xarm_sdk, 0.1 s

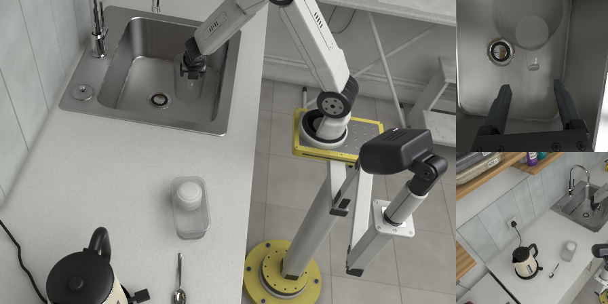R 510 -220 949, 8 -45 -89, -98 -18 0, 52. Camera 404 868 1941, -3 -62 -78, -99 -11 13
arm.set_servo_cartesian([510.1, -220.5, 949.2, -179.9, -27.0, -79.9])
arm.set_gripper_position(646)

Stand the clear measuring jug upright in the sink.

arm.set_servo_cartesian([508.7, -218.0, 969.3, -180.0, -26.8, -79.9])
